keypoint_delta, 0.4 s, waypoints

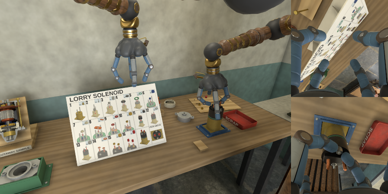R 349 430 781, 14 99 -3, 97 -14 -19, 17, tips 0 -18 163, 136 0 165, 1 19 163, -137 0 165. L -63 250 713, 0 100 0, 99 0 16, 83, tips 0 51 179, 52 0 179, 0 -51 178, -52 0 179. Base. Camera 569, -1 43 90, 100 3 0

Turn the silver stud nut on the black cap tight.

R504499497496500501488503511t500500500i509500493m499498500r491500493 L501500500503501501494501499i499500500m500500500r500500500 B500500500
